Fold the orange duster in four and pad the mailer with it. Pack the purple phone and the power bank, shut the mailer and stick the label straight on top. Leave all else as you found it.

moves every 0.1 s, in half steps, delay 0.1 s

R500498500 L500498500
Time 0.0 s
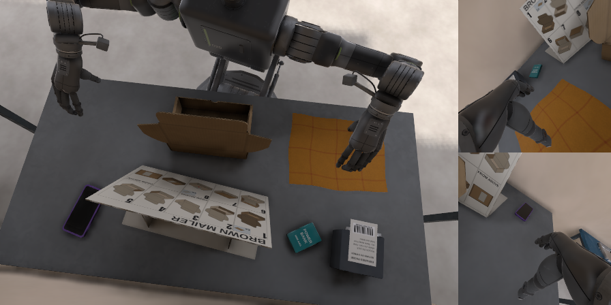C573 R396683350500600500464500407096t515488623i521606624m504606625r487607622l472604602e371670435 L585683310500600500536500593096t515512623i521394624m504394625r487393622l472396602e636685374

R500500500 L500500500
hold
Re502490508 Le502492508
R500500502e504482514 Le502486514
Re505478516 Le503482518
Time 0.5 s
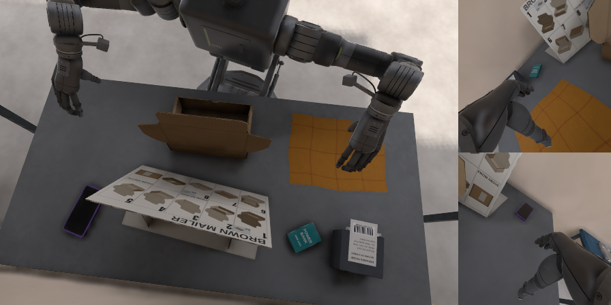C573 R396683350500600500464500407096t515488623i521606624m504606625r487607622l472604602e372668436 L585683309500600500536500593096t515512623i521394624m504394625r487393622l472396602e636683375

R500502502e505476516 L500500502e503482520
Re505472516 Le503478522
Re505468518 Le503474524
Re507466518 Le503470526
Re507464518 Le505468526
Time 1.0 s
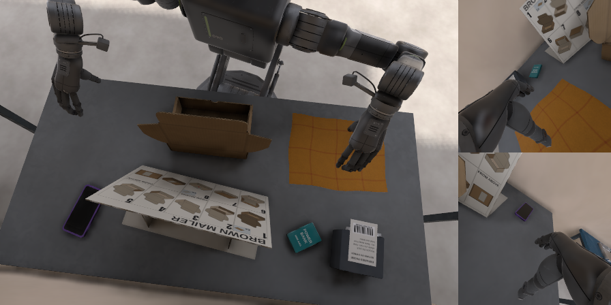C573 R396684350500600500464500407096t515488623i521606624m504606625r487607622l472604602e373661441 L585683310500600500536500593096t515512623i521394624m504394625r487393622l472396602e637677380

Re507462516 Le505466526
Re507462516 L500502500e505464526
Re508460514 Le505460526
Re508462512 Le505462524
Re506464510 Le503464520
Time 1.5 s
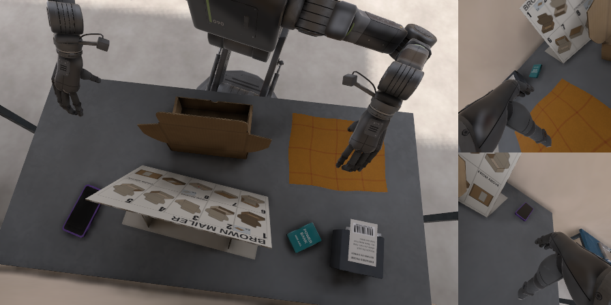C573 R396684350500600500464500407096t515488623i521606624m504606625r487607622l472604602e375651444 L585683310500600500536500593096t515512623i521394624m504394625r487393622l472396602e638668387

Re506466510 Le503464518
Re506466508 Le503462518
Re506466508 Le503462518
Re506464508 Le503458516
Re506466506 Le503458516
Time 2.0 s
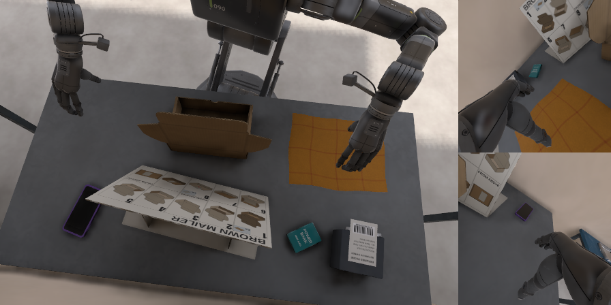C573 R396684350500600500464500407096t515488623i521606624m504606625r487607622l472604602e376645446 L585683310500600500536500593096t515512623i521394624m504394625r487393622l472396602e639660390

Re506466504 Le504458514
Re506466504 Le504458512
R498498500e506466504 L498498500e504458510
Re506468502 Le502458510
Re506468502 Le502456508
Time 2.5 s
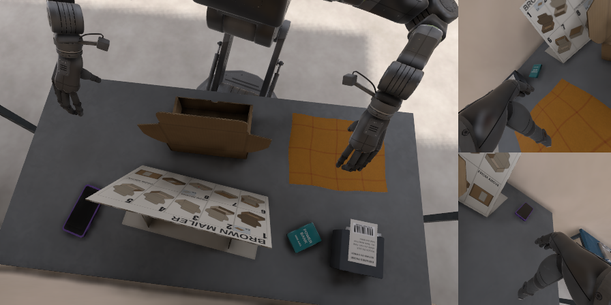C573 R396684350500600500464500407096t515488623i521606624m504606625r487607622l472604602e377634447 L585683310500600500536500593096t515512623i521394624m504394625r487393622l472396602e640647394

Re504470500 Le502460506
R500500498e504476500 Le502470504
Re502484500 L500498498e500478504
R500496498 L500496498e500482502
Le500488502
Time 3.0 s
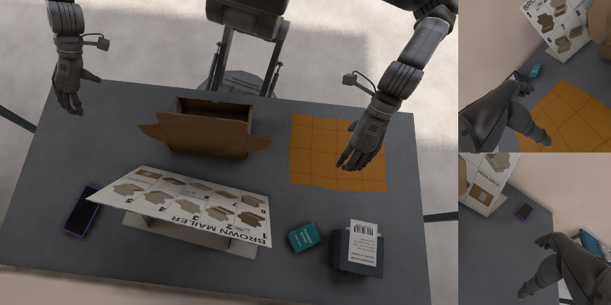C573 R396684350500600500464500407096t515488623i521606624m504606625r487607622l472604602e378629447 L585683310500600500536500593096t515512623i521394624m504394625r487393622l472396602e640640395

hold
hold
hold
hold
E498501
E481505
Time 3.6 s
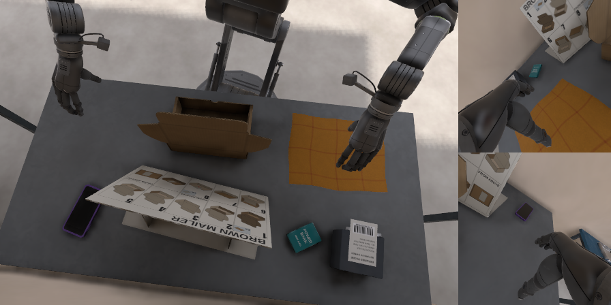C573 R396684350500600500464500407096t515488623i521606624m504606625r487607622l472604602e379628447 L585683310500600500536500593096t515512623i521394624m504394625r487393622l472396602e640639395

E454512
E427520
E416523
E426520
hold
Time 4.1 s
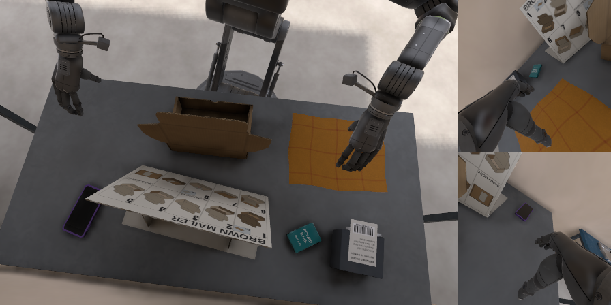C573 R396683350500600500464500407096t515488623i521606624m504606625r487607622l472604602e378628447 L585683310500600500536500593096t515512623i521394624m504394625r487393622l472396602e640639395

hold
hold
hold
hold
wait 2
B499502500
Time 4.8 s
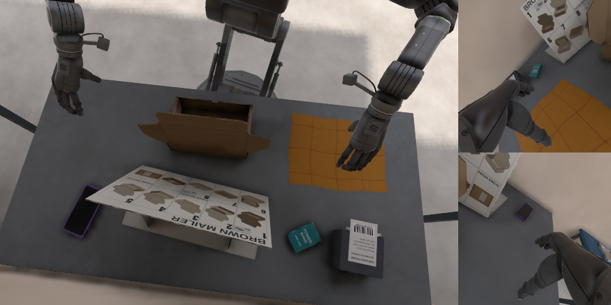C573 R396683350500600500464500407096t515488623i521606624m504606625r487607622l472604602e378628447 L585683310500600500536500593096t515512623i521394624m504394625r487393622l472396602e640639395

B495509501
B489522503
B483535505
B478545506
B475551506
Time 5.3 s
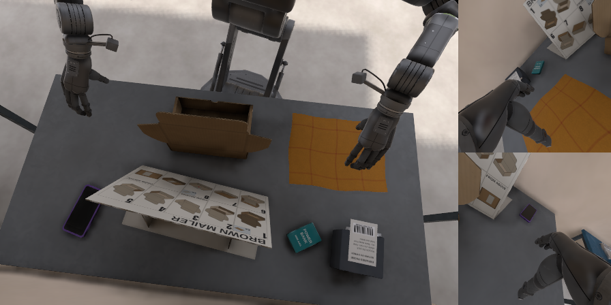C573 R408684350500600500465500406096t515488623i521606624m504606625r487607622l472604602e394628447 L597683311501600500535500594096t515512623i521394624m504394625r487393622l472396602e656639398

B475552506
L496496501 B477548506
B480542506
B485531504
B491518503
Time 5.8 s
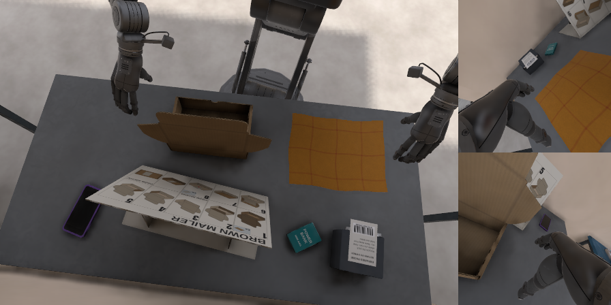C573 R440683350499600500467500406096t515488623i521606624m504606625r487607622l472604602e420628447 L630683316499600500533500594096t515512623i521394624m504394625r487393622l472396602e684639403

hold
hold
hold
hold
hold
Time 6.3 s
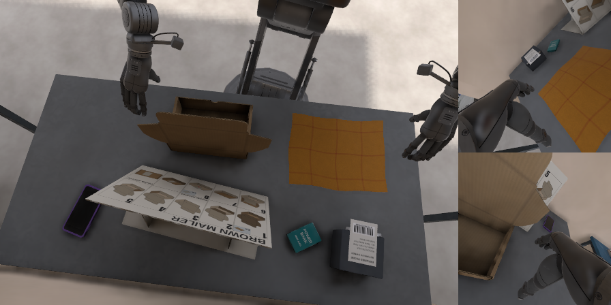C573 R442684350500600500467500405096t515488623i521606624m504606625r487607622l472604602e421628447 L632682317500600500533500595096t515512623i521394624m504394625r487393622l472396602e685639404

hold
hold
hold
hold
R522494503500522464500t500504501i500496501m500496500r500496500l500497502 L495508498500498500500t500496501i500504501m500504500r500505500l500503502
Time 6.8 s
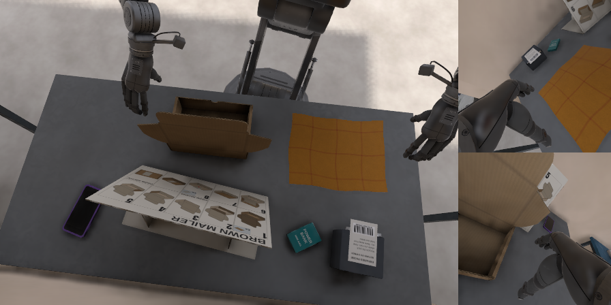C573 R443683350500600500468500405096t515488623i521606624m504606625r487607622l472604602e422628447 L633683317500600500532500595096t515512623i521394624m504394625r487393622l472396602e685639404

R549488506500544428500t500510501i500490501m500490500r500490500l500493504 L492518496500494500500t500490501i500510501m500510500r500510500l500507504
R563482505502554412500t500510501i500488501m500488500r500488500l500491504 L492524494498492501500t500490501i500512501m500512500r500512500l500509504
R565478502506556409500t500512500i500488500m500488500r500488500l501491504 L492524494498492501500t500488500i500512500m500512500r500512500l501509504
R562476501513558411500t500512500i500489500m500488500r500488500l501492503 L492524494498494501500t500488500i500511500m500512500r500512500l501508503
R558476503517558411500t500512500i500489500m500488500r500488500l500491502 L491524493498494501500t500488500i500511500m500512500r500512500l500509502
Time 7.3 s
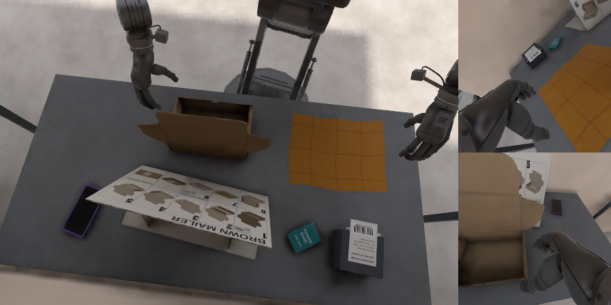C573 R458679351557581491443532424074t515502624i521590626m504592625r488592622l472594607e422627450 L631688316499600499527501596074t515498624i521410626m504408625r488408622l472406607e685640403

R558478501521558412500t500513500i500489500m500488500r500488500l500491501 L492524494500492500500t500487500i500511500m500512500r500512500l500509501
R557482499524556413500t500505500i500498500m500499500r500495500l500494500 L492524494500492500500t500495500i500502500m500501500r500505500l500507500
R556488497529554415500t501519498i500492499m500496499r500496500l500494500 L492524494500494500500t501481498i500508499m500504499r500504500l500506500
R554492498535552415500t500501500i500497500m500496500r500497500 L491524493498494501500t500499500i500503500m500504500r500503500e498502488
R556498497540552416500t500507499i500494499m500496499 L491524493500492500500t500493499i500506499m500504499
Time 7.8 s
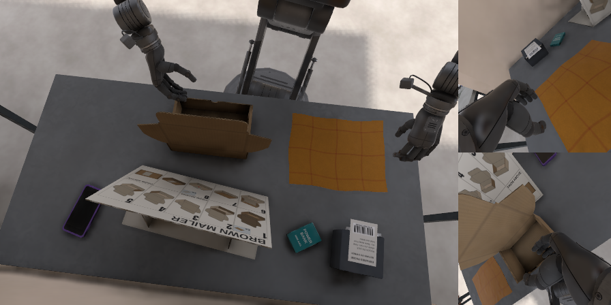C573 R474672351589527464460585465043t516521624i521578625m504581625r488579622l473581609e422629453 L629694315499600499522501598043t516479624i521422625m504419625r488421622l473419609e684641400

R557502494542550417500t499495500i500501500m500498500 L492524494500492500500t499505500i500499500m500502500r500501500l500501500
R561506493546548415500t500497500i500501500 L490524495502494499500t500503500i500499500
R561508491547546417500m500499501 L490524495502494499500
R562510489551544416500e507532485 L492524494502492499500
R564510483551542418500 L492524494500492500500
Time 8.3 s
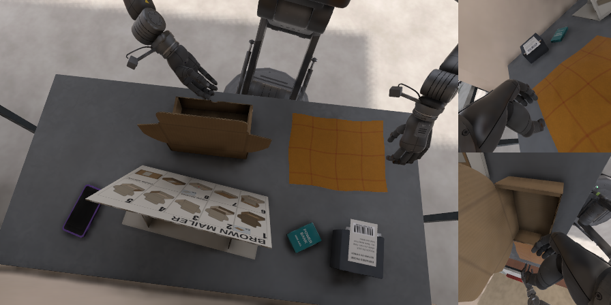C573 R487672348574490433518598504044t515518624i521577625m504577625r488577622l472580609e423634452 L627700314500600499517501599044t515482624i521423625m504423625r488423622l472420609e683643397

R567510480553540417500 L492524494500494500500
R573512478555540417500 L490522495499494498500
R575510471556540418500 L494514496
R577508466556538420500 L497506497
R580508463559536422500
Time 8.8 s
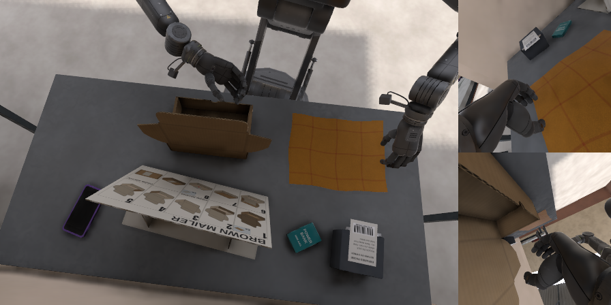C573 R505675341530492405586545523044t515517624i521577625m504577626r488577622l472580609e428648441 L625706313500600499511501599045t515483624i521423625m504423625r488423622l472420609e680648396

R585512459563536422500
R589516453567538425500
R593520450570540428500
R593528450573542436500
R591534451575544441500e582552403
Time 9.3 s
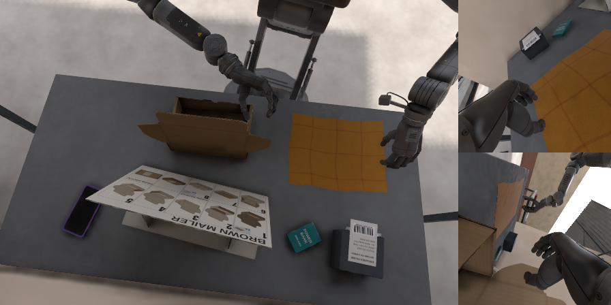C573 R527681330506539408597475495044t515517624i521577625m504577626r488577622l472580609e439658417 L625706312500600499511501599045t515483624i521423625m504423625r488423622l472420609e680648396

R587542452574548446500e600558411
R584548455575554450500
R574552458574562457500
R568552463571570462500
R558550471565578468500e650546455
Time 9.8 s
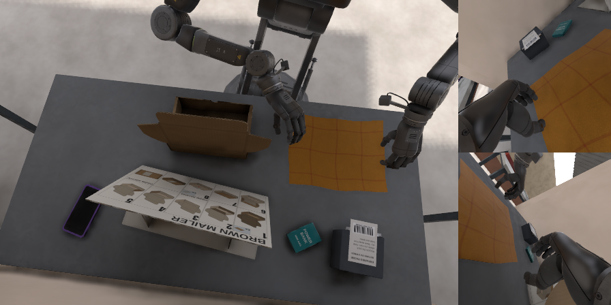C573 R547693322499583445569460439044t515517624i521577625m504577626r488577622l472580609e461670401 L625706312500600499511501599045t515483624i521423625m504423625r488423622l472420609e680648396

R550546480561582474500e650530463
R543540489554588479500e632502455
R535532496545588484500e604472441
R518514496525560493500e558468454
R503504497510526499500e524482479
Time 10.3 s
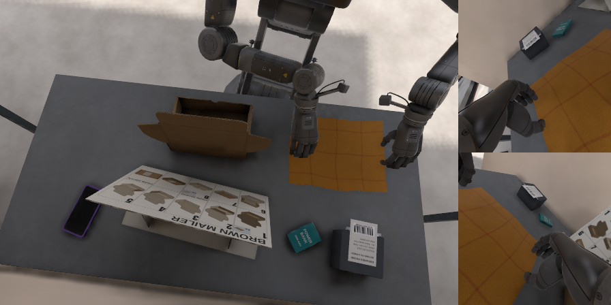C573 R561706320500600498495498400044t515517624i521577625m504577626r488577622l472580609e497672387 L626706312500600499511501599045t515483624i521423625m504423625r488423622l472420609e680648396

R496500499
hold
hold
hold
hold
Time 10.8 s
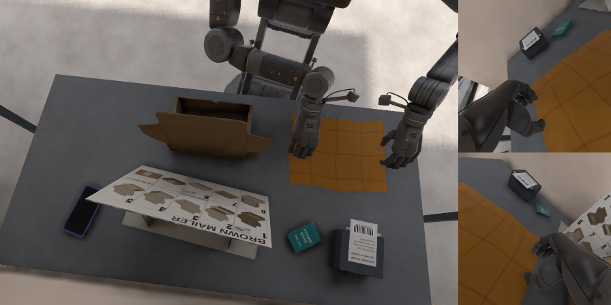C573 R561706320500600500489500401044t515517624i521577625m504577626r488577622l472580609e498672387 L625706312500600499511501599045t515483624i521423625m504423625r488423622l472420609e680648396

R497498499
hold
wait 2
R496522501500502500500e491494493 L497522499
R497544503e483488489 L497544499500502500500
R495548504500502500500e486488490 L496546499
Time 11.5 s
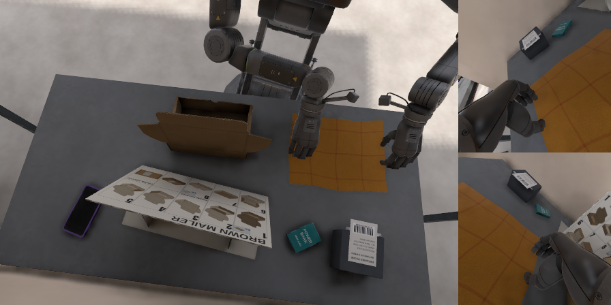C573 R561709320500600500489500401044t515517624i521577625m504577626r488577622l472580609e496671386 L625709312500600499511501599045t515483624i521423625m504423625r488423622l472420609e679651396

R498532501e491490493 L497532499
R498524501e495492493 L498522501500500500500
R498518501e498494494 L499520503
R498510501e499496496 L498510501
Lm500500501
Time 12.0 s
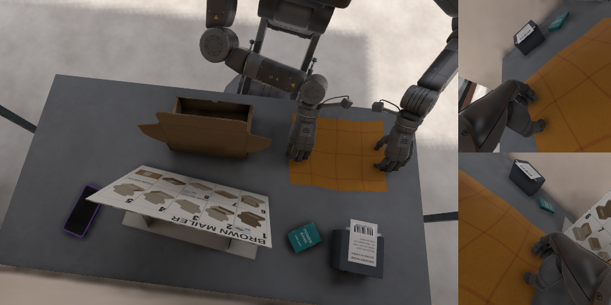C573 R561715320500600499488499401045t515517624i521577625m504576625r488577622l472580609e494669384 L625715312500600499512501599045t515483624i521423625m504423625r488423622l472420609e678654397

R498510501t500500501
Lt501500501
Rm500501500
Rt501501500m500499500r500496500l500495500 Lr500504500l500504500
R496510501t501507499i500497500m500498500r500494500l500493500e497496497 Lt501494500i500503500m500502500r500506500l500506500
Rt501512498i500494499m500496499e496494495 Lt501488498i500506499m500503499
